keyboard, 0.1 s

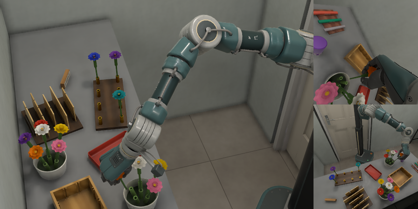R -111 1123 830, 3 93 37, -85 22 -47, 8, tips 14 34 124, 21 57 126, 4 57 125, -13 52 122, -27 54 109. Base. Camera 1318, 0 71 71, 100 0 0

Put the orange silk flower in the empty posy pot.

> d8 f1 s6 x3
